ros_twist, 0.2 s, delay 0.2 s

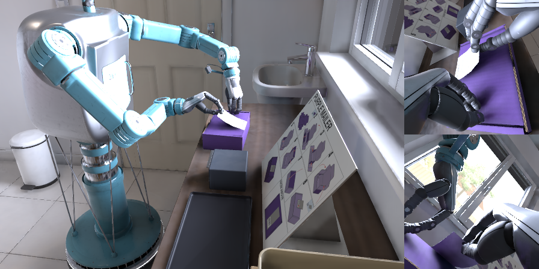R 513 46 116, 86 -7 -50, 50 -4 87, 0, tips 15 41 123, 21 52 124, 4 52 125. L 550 147 78, -9 16 -98, -50 85 19, 5, tips 15 -36 125, 21 -54 124, 4 -56 124. Base. Camera 657 -1038 586, -17 87 -46, 98 18 -4

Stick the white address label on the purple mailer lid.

right_twist: {linear: {x: 0.050, y: -0.002, z: 0.036}, angular: {x: 0.00, y: 0.00, z: 0.00}}
right_gripper: {position: 0.000}
right_thumb: {thumb_x: 0.000, thumb_y: 0.000, thumb_z: 0.000}
right_index: {index_x: 0.000, index_y: 0.000, index_z: 0.000}
right_middle: {middle_x: 0.000, middle_y: 0.000, middle_z: 0.000}
left_twist: {linear: {x: 0.000, y: 0.000, z: 0.000}, angular: {x: 0.00, y: 0.00, z: 0.00}}
left_gripper: {position: 0.014}
left_thumb: {thumb_x: 0.000, thumb_y: 0.000, thumb_z: 0.000}
left_index: {index_x: 0.001, index_y: -0.013, index_z: 0.001}
left_middle: {middle_x: -0.001, middle_y: -0.008, middle_z: 0.001}
cmd_vel: {linear: {x: 0.000, y: 0.000}, angular: {z: 0.00}}
